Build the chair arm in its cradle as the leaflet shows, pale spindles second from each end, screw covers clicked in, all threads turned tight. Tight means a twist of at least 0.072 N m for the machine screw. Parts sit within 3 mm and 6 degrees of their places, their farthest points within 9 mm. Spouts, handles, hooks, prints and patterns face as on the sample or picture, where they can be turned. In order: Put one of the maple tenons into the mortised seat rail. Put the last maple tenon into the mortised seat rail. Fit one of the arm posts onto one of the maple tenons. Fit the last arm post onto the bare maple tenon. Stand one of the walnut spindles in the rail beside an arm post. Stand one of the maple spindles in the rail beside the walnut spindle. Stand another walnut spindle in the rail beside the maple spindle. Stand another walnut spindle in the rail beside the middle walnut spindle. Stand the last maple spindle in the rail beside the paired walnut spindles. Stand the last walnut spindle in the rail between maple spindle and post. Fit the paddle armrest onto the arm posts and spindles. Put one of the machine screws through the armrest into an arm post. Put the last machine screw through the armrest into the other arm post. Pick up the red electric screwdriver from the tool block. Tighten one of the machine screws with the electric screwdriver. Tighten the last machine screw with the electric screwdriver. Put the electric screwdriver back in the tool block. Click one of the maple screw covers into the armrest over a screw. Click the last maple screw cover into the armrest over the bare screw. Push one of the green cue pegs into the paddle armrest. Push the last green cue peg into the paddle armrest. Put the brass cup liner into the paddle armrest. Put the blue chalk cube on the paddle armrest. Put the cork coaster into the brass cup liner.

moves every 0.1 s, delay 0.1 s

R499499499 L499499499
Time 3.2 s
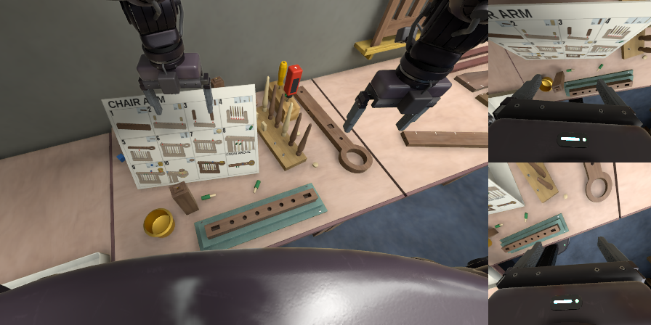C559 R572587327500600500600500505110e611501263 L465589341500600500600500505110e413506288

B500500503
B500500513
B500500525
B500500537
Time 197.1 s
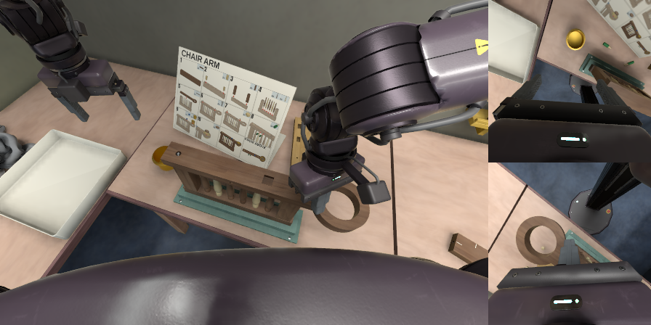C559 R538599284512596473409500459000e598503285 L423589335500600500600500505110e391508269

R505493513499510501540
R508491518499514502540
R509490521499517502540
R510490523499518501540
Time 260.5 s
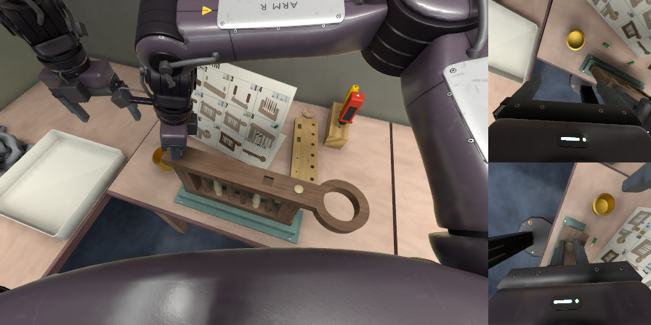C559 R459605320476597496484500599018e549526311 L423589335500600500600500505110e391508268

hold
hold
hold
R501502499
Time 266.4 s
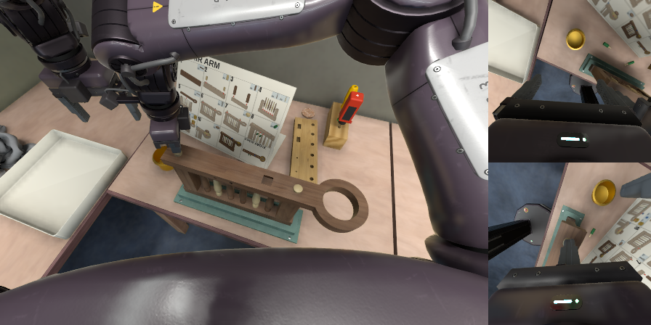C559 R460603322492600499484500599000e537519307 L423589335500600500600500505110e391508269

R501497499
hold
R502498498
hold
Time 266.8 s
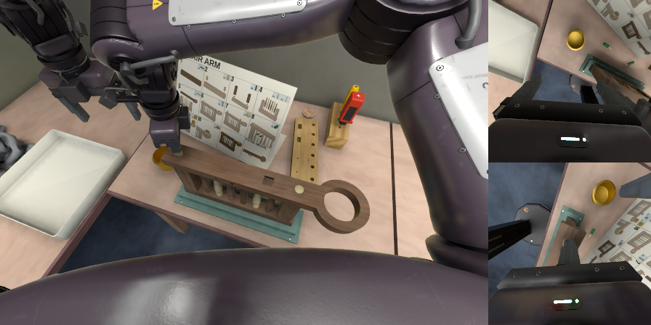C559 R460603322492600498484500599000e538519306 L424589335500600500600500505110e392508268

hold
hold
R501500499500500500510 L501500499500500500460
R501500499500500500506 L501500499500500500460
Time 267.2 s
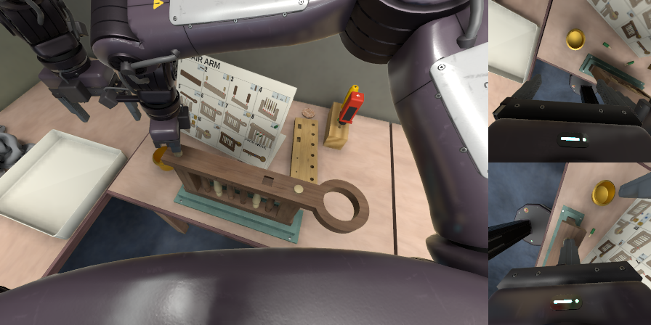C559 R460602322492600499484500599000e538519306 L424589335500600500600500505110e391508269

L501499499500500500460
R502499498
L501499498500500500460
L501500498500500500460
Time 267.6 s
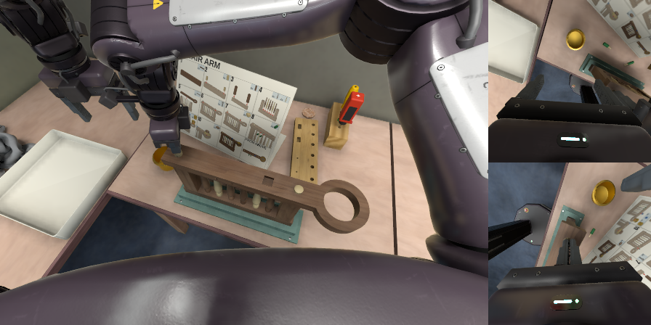C559 R460602322492600498484500599002e538519306 L424589335500600500600500505093e392508269

L501500499500500500460
L501499499500500500467
L502499499
hold
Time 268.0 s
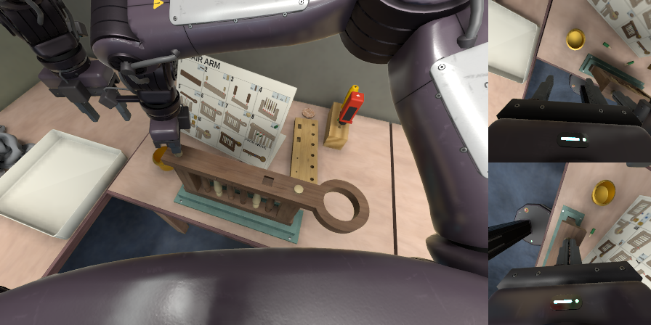C559 R460602322492600498484500599002e538519306 L423590335500600500600500505056e391508269

hold
hold
R503493499 L502500499500503501500
R507483499500500501500e508485495 L503502501500507501500
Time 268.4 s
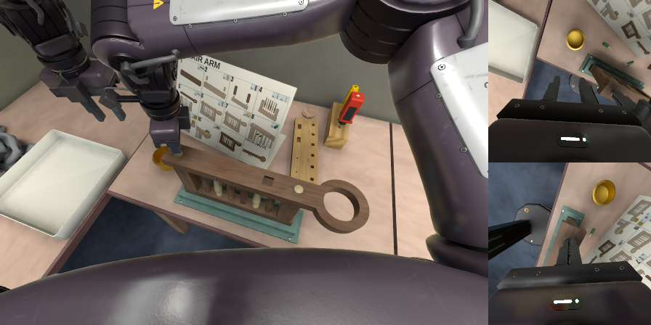C559 R460602322492600499484500599002e538519306 L424589335500600500600500505037e391508269

R520478497500500503500e524479496 L505504503500512501500
R536480496500500505500e546486501 L507506504500516501500
R547487495499500506500e558496504 L509506505500518501500
R551495495499500505500e559503502 L509506506500518501500
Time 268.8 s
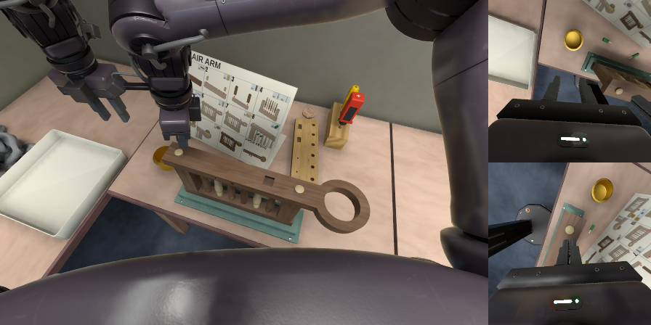C559 R469595321488599499484499599002e551512306 L425592337499600499599501488037e394508271

R551501495499500504500e556507498 L507507506500518501500
R550504494499500504500e555508493 L506507506500519501500
R550504494499500504500 L505507506500518501500
R550503495499500503500 L506507505500518501500
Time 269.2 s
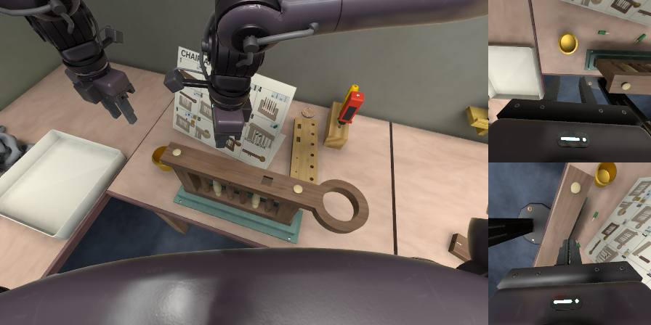C559 R490594319480598497484499599002e576514304 L428595340497600499592502460037e396507274

R551503495499500503500 L507506505500518501500
R551502495499500503500 L508506506501518501500
R552502495499500503500e547512470 L508507506501519501500e506505511
R551503495499500503500e543513466 L507507505500519501500e505506511
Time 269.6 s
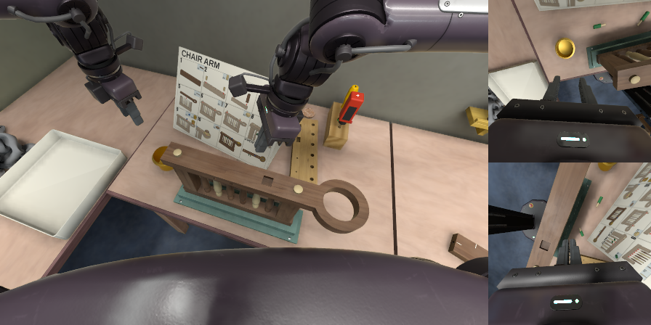C559 R512595318474597496484500599002e600520295 L430598343496600501577504436037e400507278

R549503495499500504500e540517464 L506507506500518501500
R549502495500500504500e535520462 L506507506501518501500
R544501496500500503500e527518466 L506506506501518501500e503508509
R534501496499500502500 L506506505501518501500e502510510
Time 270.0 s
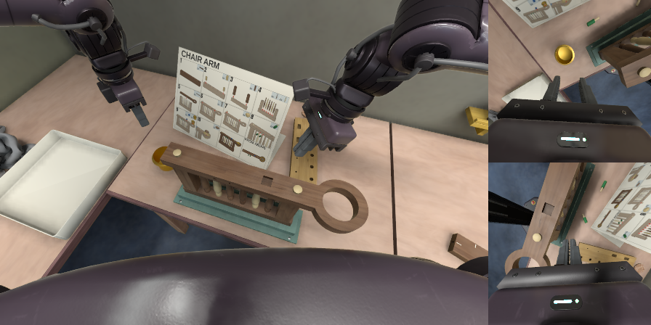C559 R534597316468595495484499599002e619527278 L433602346495600502555505417037e402508282

R520501497499500501500 L505507506501518500500
R507501499 L505508507501519500500e505507509
L505508507501518501500e504510509
R499499499 L505507506501518501500
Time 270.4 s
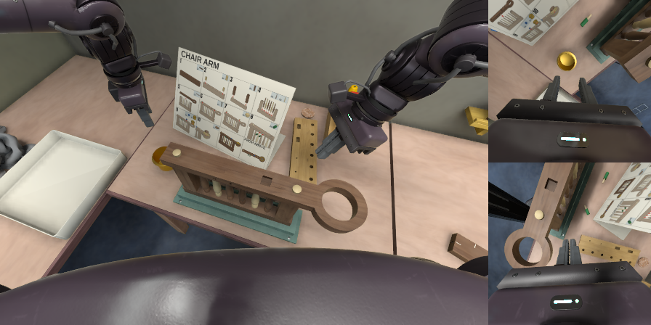C559 R544598316466594494484500599002e624532270 L436605350495600505529506405037e402512285

L506506506501518500500
L507506505501518500500e502509508
L507507505501518501500e502510508
L506508506501519500500e504507507
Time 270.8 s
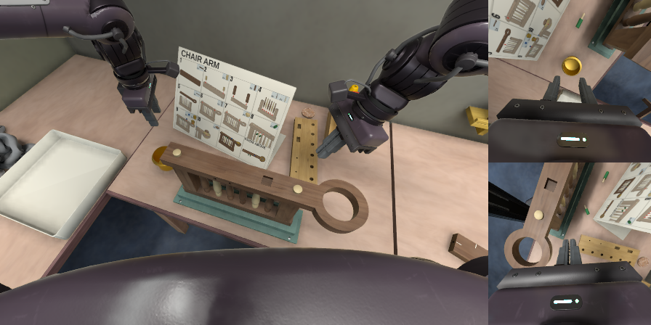C559 R544597316466594494484500599002e624532270 L439608353496600507502507400037e403515288

L506507506501519500500e502510507
L506506506501518500500e502510507
L506507506502518500500
L507507506502518500500e504508507
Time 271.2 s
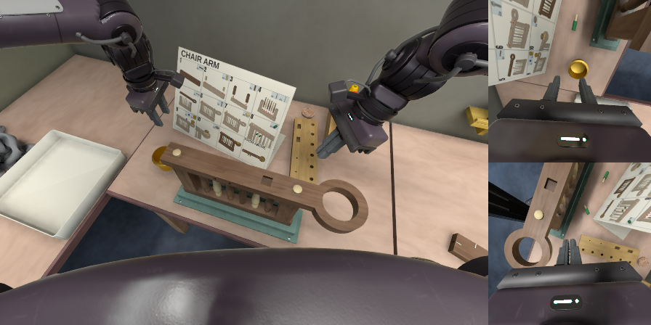C559 R544597316466594494484500599002e624532270 L442611356498600509473508404037e404518290

L506506504501516500500e502511507
L504504503501512500500
L502503502501508500500
hold
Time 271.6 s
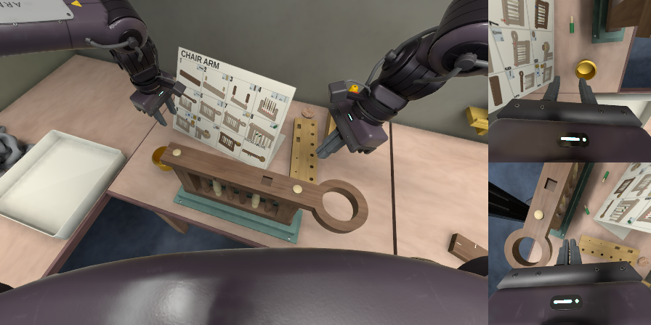C559 R544598315466594494484500599002e624532270 L444615359500599512451510413037e404521292

hold
hold
hold
R499499499
R498499499 L499499500
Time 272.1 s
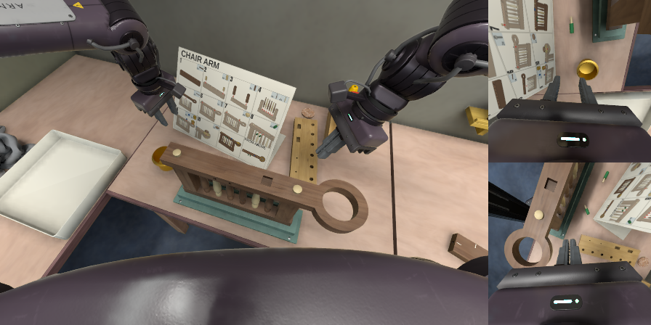C559 R544598315466594494484500599002e624532270 L444615359500599512448510415037e404521292

R498499499
L499500499
hold
hold
B499499500
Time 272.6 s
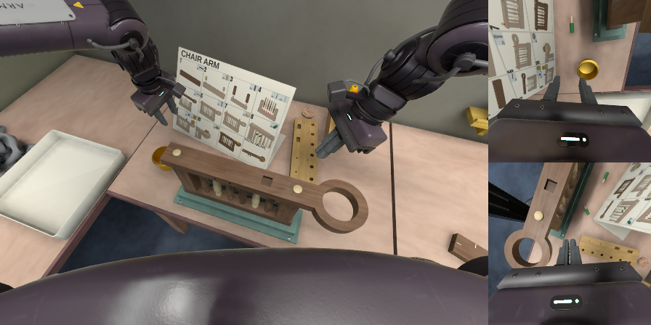C559 R544597316466594494484500599002e624532270 L444615359500599512448510415037e404521292

B495492500
B488482500
B484475501
B485478500
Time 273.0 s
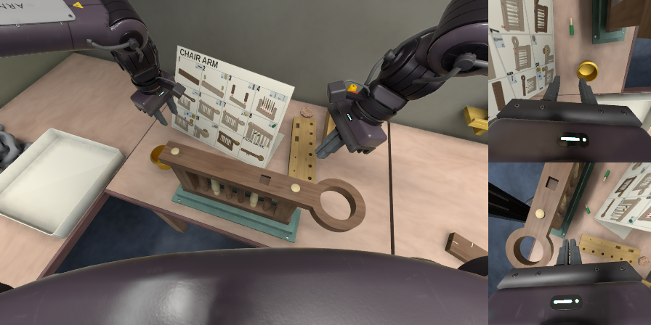C559 R545597315467594494484501599002e626531269 L445616359501599512449510415037e406521291

B493489500
hold
L490505504499500499500
hold
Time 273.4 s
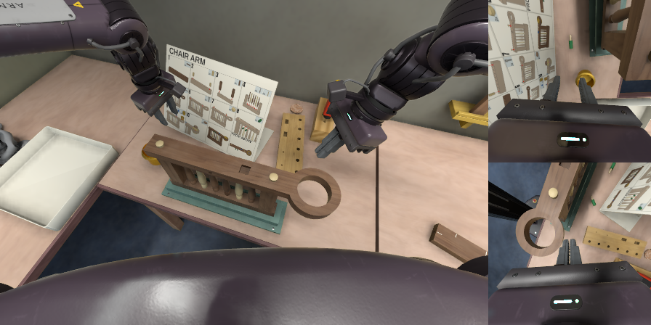C559 R543597317465594495484500599002e620532273 L443614360499599513448510415037e401522294

hold
hold
L506495495
hold
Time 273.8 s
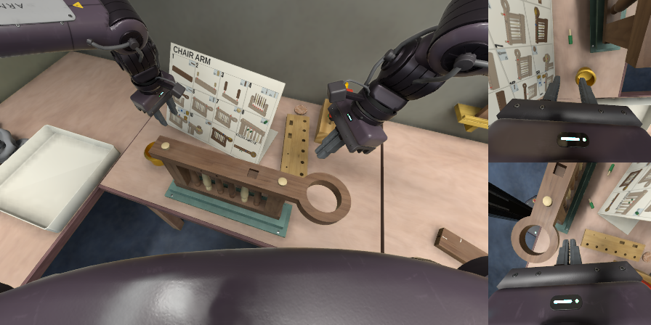C559 R544597315467594494484500599002e625532270 L445615359501599512448510415037e405521291

hold
hold
L501503497500504500500
L505505493501510500500
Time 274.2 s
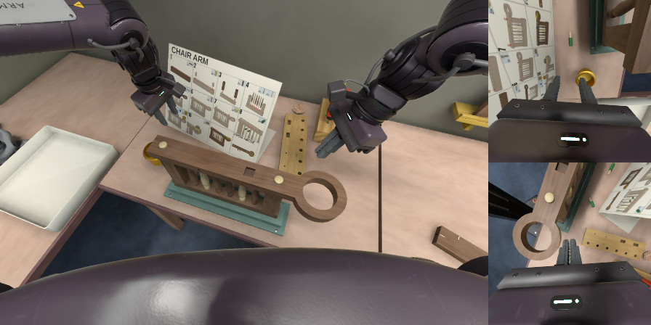C559 R544598316466594494484500599002e624531271 L444615359500599512448510415037e404521292

L508507492501514499500
L510509494501516499500
L511510496501517500500
L511510498500518500500e503512507
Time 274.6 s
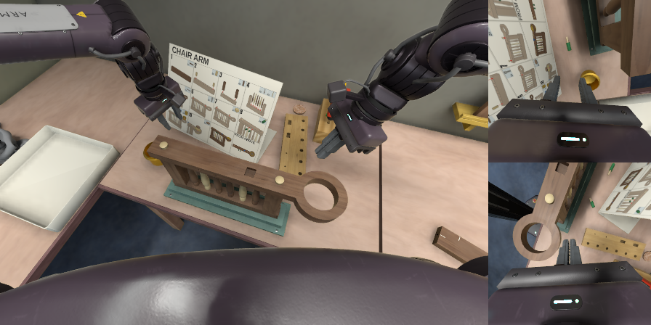C559 R544597316466594495484500599002e624532271 L448618357503599513433512427037e404522292

L511510498500518500500e504511507
L511510497501518500500
L512509496501518500500
L513509495500517500500
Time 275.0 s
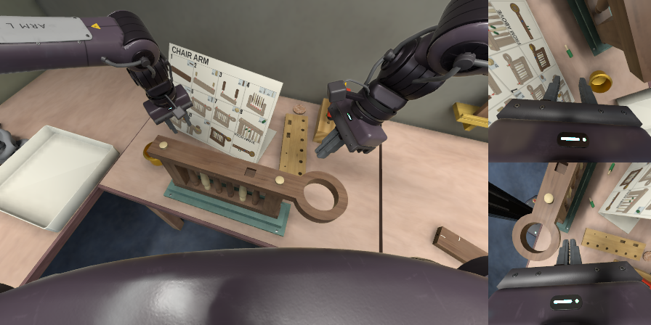C559 R544597316466594494484500599002e624531270 L453623356506599512415511448037e405525294

L514510495500517500500
L514511494501518500500
L515511494501518500500
L515510494500517500500
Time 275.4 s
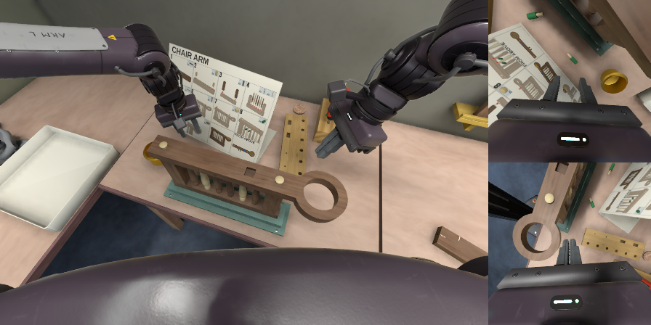C559 R544597316466594494484500599002e624531270 L459628355509599510404511473037e408526297

L516510493500517500500
L516511492500518500500e509510508
L517511492501518501500e510511508
L517511492501517501500
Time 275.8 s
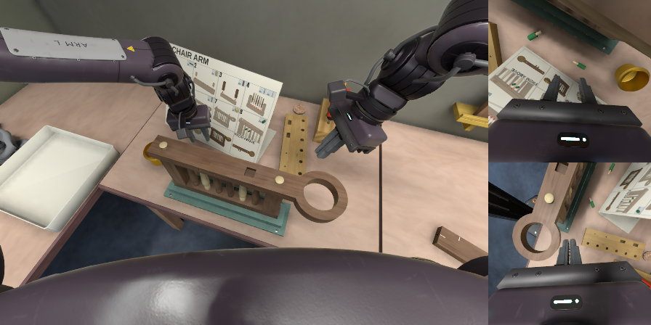C559 R544597316466594494484500599002e624531270 L466633352511599507401511500037e412529299

L517511492501517501500
L518511491501518501500
L518513491501518501500
L518513491501517501500
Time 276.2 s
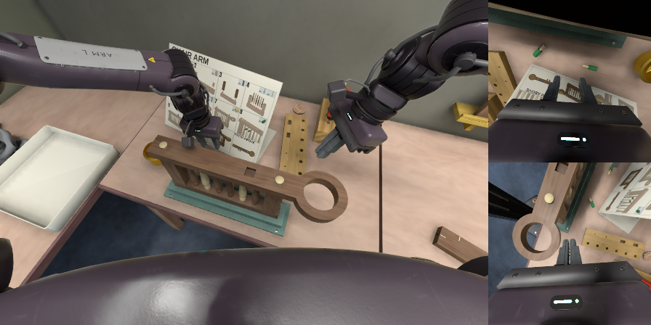C559 R544597316466594494484500599002e624531270 L475638349511599506404509527037e418531303

L518513491501517501500
L518514491501517501500
L518515490501517501500e516514507
L519516490502518501500e514514506
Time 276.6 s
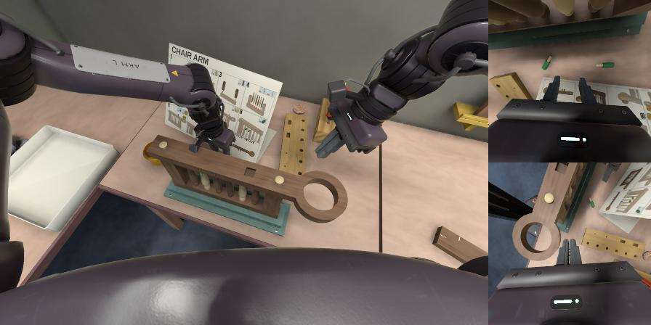C559 R544597316466594494484500599002e624531270 L483644346510599504415507552037e425533306

L519517490502518501500
L519517489502517501500
L520517489502517501500
L519517490502516501500
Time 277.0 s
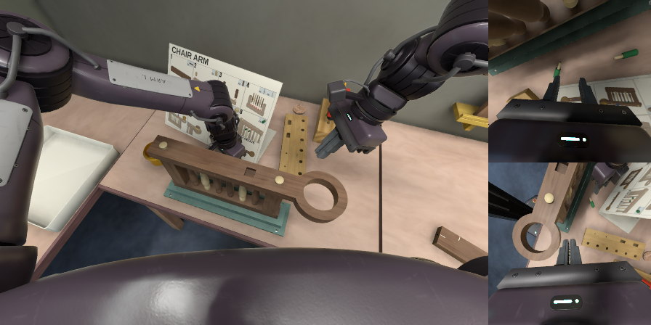C559 R544597316466594494484500599002e624531270 L492652342509599504432504573037e433538308

L516514492502513501500
L511510494502510500500
L504505496501505500500
hold
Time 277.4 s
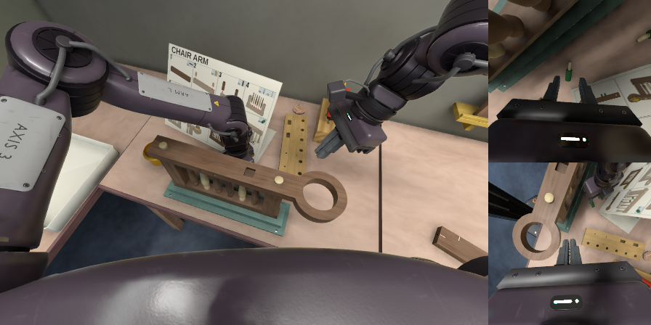C559 R544597316466594494484500599002e623531271 L499659338509600505448500586037e440542309

L499499499
hold
hold
L500510500e501513501
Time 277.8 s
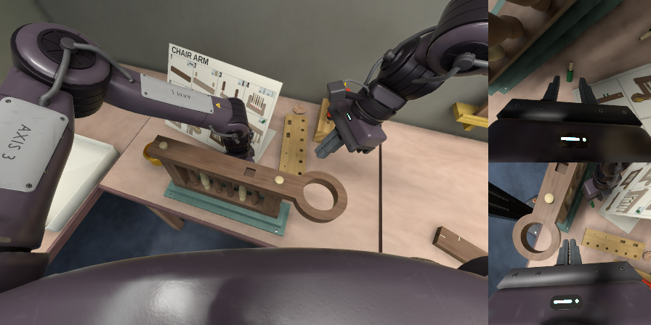C559 R544597316466594494484500599002e624531271 L500659338509600505449500586037e441542309

Re499500502 L501520502501501499500e502524501
R499499499 L501523501e504524501
L500519501500500500500
L500511499
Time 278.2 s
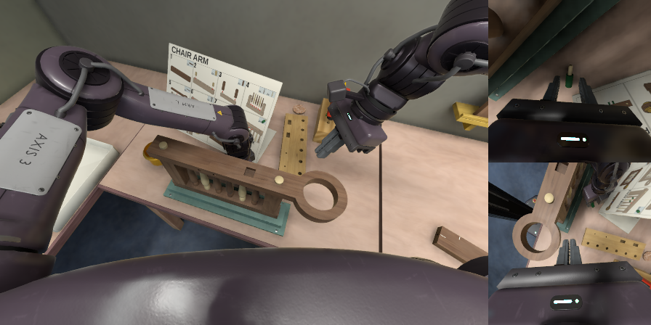C559 R544597316466594494484500599002e624531271 L500667339509599505450500587037e442549310

hold
L499499499
hold
hold
hold
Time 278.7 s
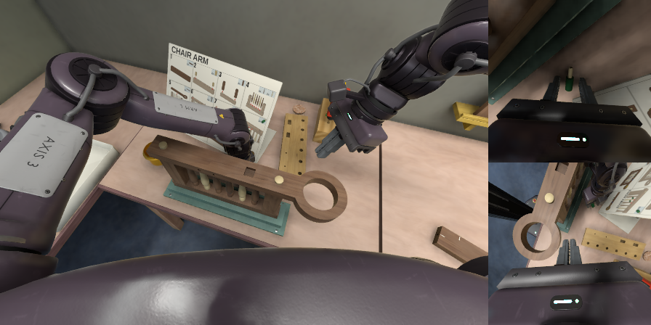C559 R544597316466594494484500599002e624531271 L500669339509599505450500587037e443551310

L499499499500500500463
hold
hold
hold
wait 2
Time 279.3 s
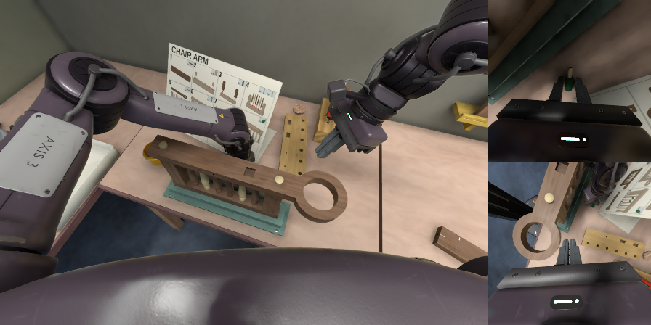C559 R544597316466594494484500599002e624531271 L500669339509599505450500587016e443551310

hold
hold
L499492499501499500500
L499478499501498500500
L498463499500494500500
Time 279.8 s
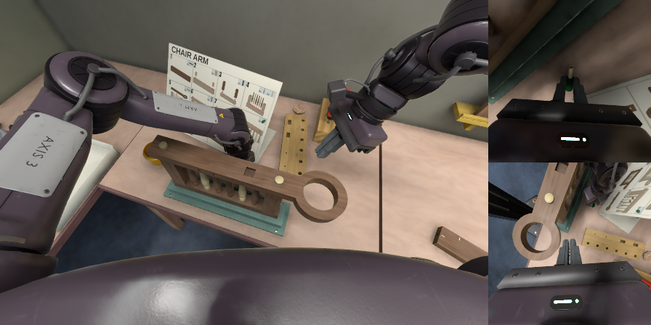C559 R544597316466594494484500599002e624531270 L500668339509599505449500586014e442550310

L496452499500488500500
L494448498500484501500
L493448497500482501500
L494451497500481501500
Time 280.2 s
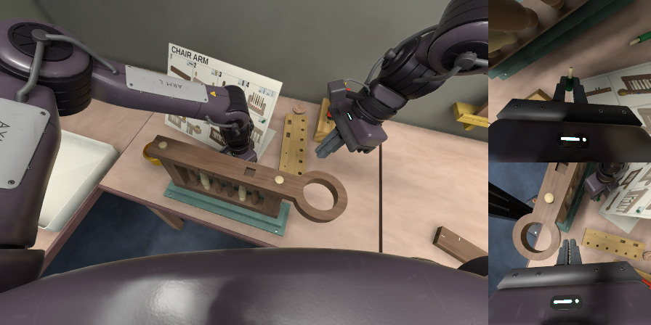C559 R544597316466594494484500599002e624531270 L499648339508599508436499577014e436539309

L494454497500481502500
L494457496499481502500e497479495
L494460495499481501500e497479494
L494463494500481501500
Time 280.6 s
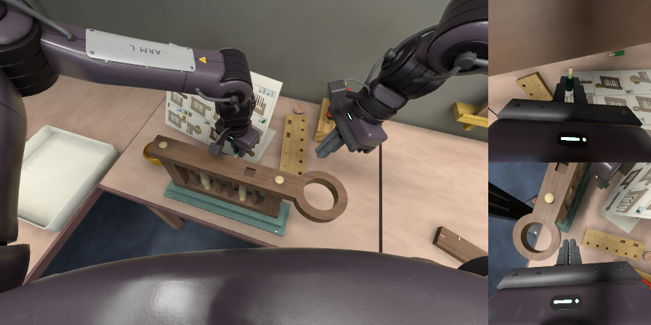C559 R544597316466594494484500599002e624532271 L497628338503600509416498555014e431529306

L493466493500481502500
L493469492500482502500e503477492
L494472491500482501500e506470489
L495475491500481501500e506475490
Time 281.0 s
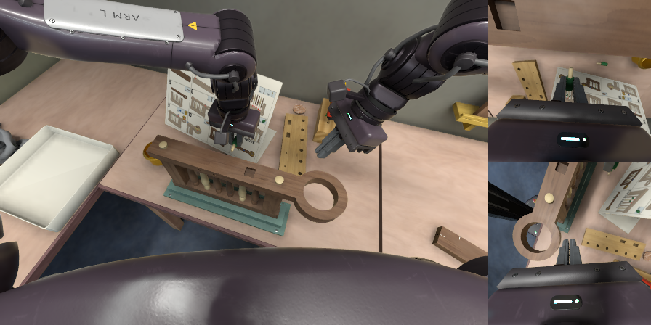C559 R544597316466594494484500599002e624531270 L494613336499600509404496529014e430520303

L494478490499481501500e506479490
L494482489499481502500e505482491
L494485488499481502500e506483491
L494488487499482501500e504486492
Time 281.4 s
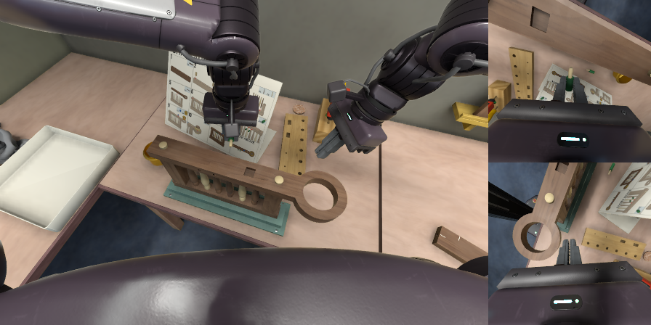C559 R544597316466594494484500599002e624532271 L492603332494600508400494500014e432509298

L494492487500482501500e502491494
L494495486500481502500e504492495
L494497485499481502500e503494496
L494497485499481501500e500498498
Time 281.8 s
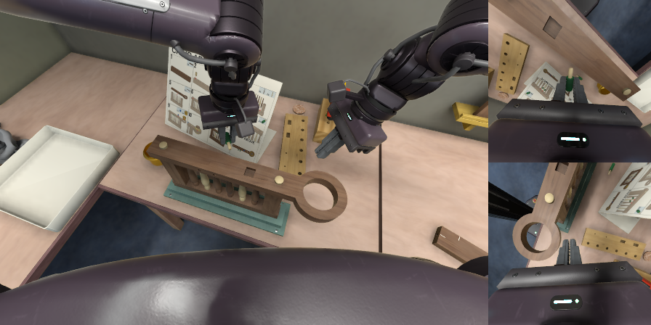C559 R544597316466594494484500599002e624532271 L490599326490599505405492471014e433504295

L494498485498481501500e500496497
L494499485498481501500e501494496
L494499484499482501500
L494499484499482501500
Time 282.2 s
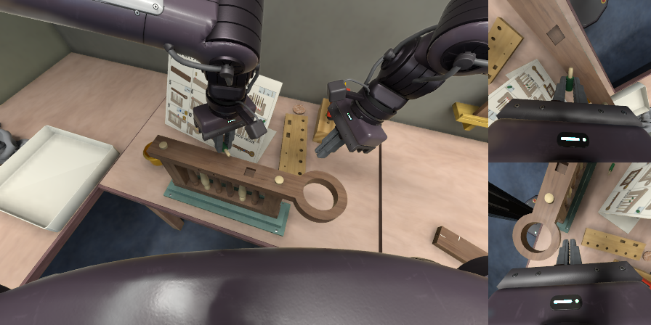C559 R544597316466594494484500599002e624531271 L488599320488599499417489445014e432502293

L495500484499481501500e498498498
L494501485499481501500e499495495
L494500484499481501500e495499498
L495500487499486501500
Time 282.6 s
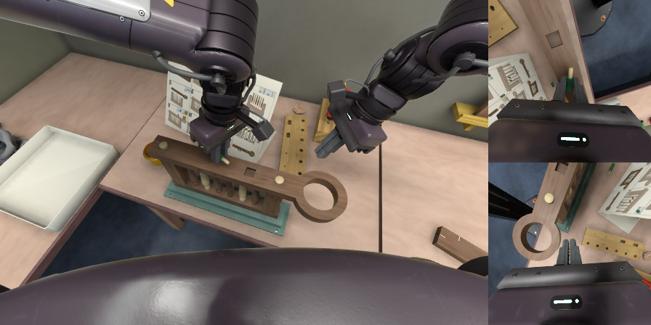C559 R544597316466594494484500599002e624532271 L486599314487599494436487424014e430501291

L497500493499494500500
hold
L499500499500500500500
hold
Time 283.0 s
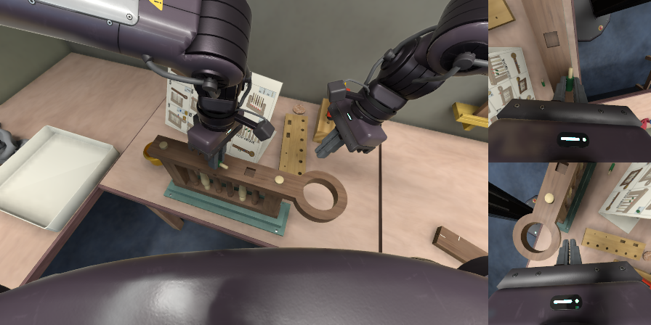C559 R544597316466594494484500599002e624532271 L485599311487599491447486417014e428501292

L498500496500495500500
L496500490500488500500
L494501485499483501500
L493502483498481501500
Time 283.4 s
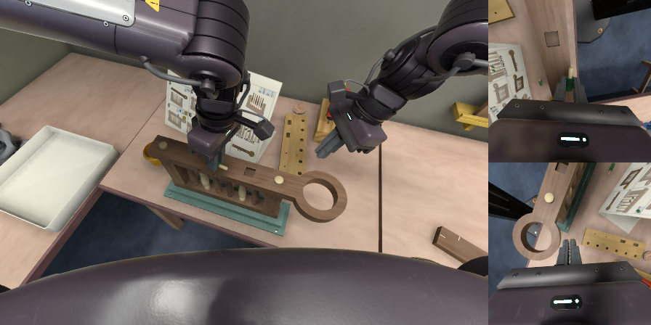C559 R544597316466594494484500599002e623532271 L484599309488599490454486412014e426502292

L494502484498481501500
L494503484499482501500
L495503484499482500500
L495503484498481500500e486507499
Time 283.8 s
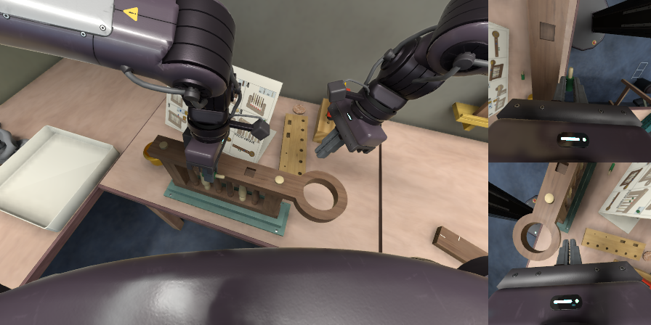C559 R544597316466594494484500599002e624532271 L482601302490598485481483403014e421506293

L494503485498481501500
L494503486499481501500
R493499501498501499500 L495503488499481500500
R482500506495503497500 L495504489498482500500
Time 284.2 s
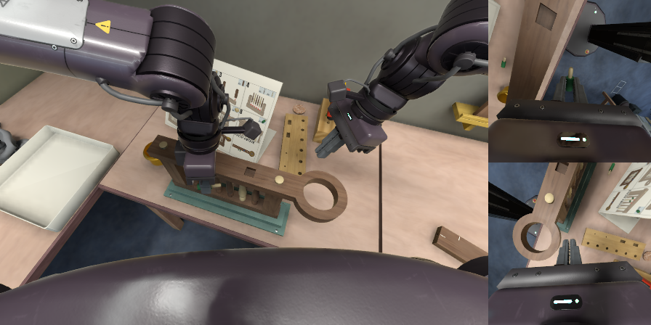C559 R544597316466594494484500599002e624532271 L480602296494598480511481402014e415509292

R470501512492506495500 L495504491498482500500
R461501516489508493500 L496504493499481500500
R456501517487508493500e449480549 L496504494499481500500e487507497
R456501517486508493500e443478542 L497504494499481499500e487507496
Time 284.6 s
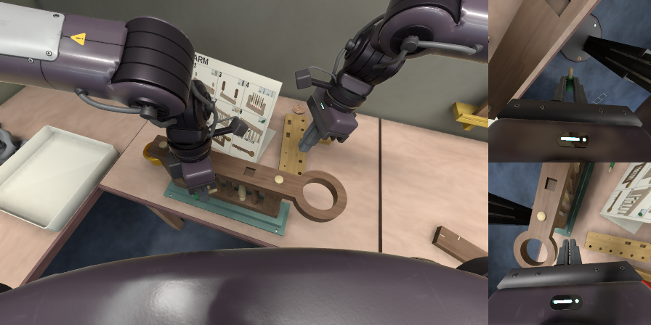C559 R532598321472595486493513599002e611525287 L479604292500597477538479410014e408514291

R458500516486508494500e440484537 L498503494499481499500
R458500516486508494500e438490531 L498503496499482500500
R460501517486508495500e434494526 L500504498499482500500
R461501518486507495500e430499521 L500504499499481499500
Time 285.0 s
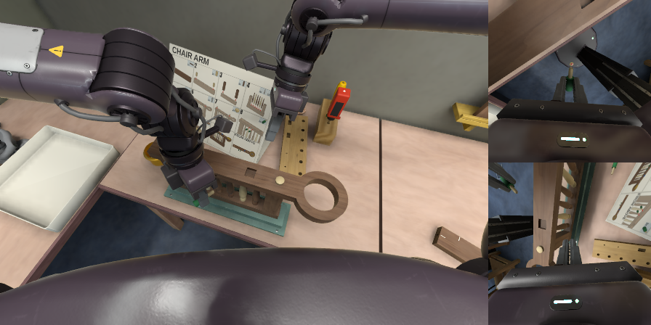C559 R514598329479592467507535593002e586518303 L478606291508597477562477425014e403517289

R463503515485507496500e429502514 L500504501499481499500
R466507509484507497500e431508509 L500504503499481499500
R472512500486506497500e445516506 L501504503499482499500
R477521488488504498500e466525507 L502504504499482500500
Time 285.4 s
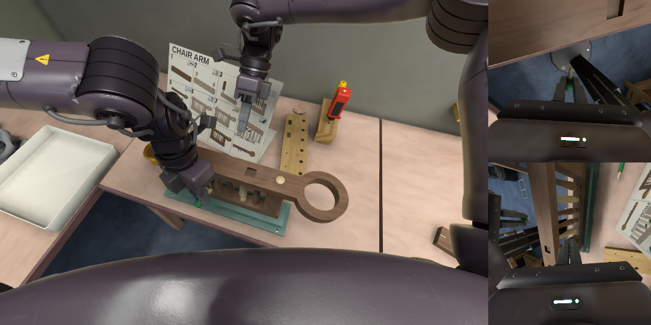C559 R498600335481583448520555581002e556518309 L478608291515596478581475447014e398522287

R485524480492503500500e487527507 L504503507499484500500
R492521479e504522507 L506502512500489500500
R497514485 L506501512500494500500
R500506492500500500500
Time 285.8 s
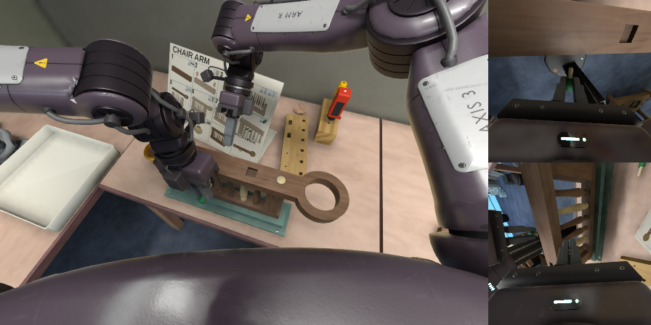C559 R490610329480577439524564573002e550528312 L479610295521596481591474467014e396524286

hold
hold
hold
hold
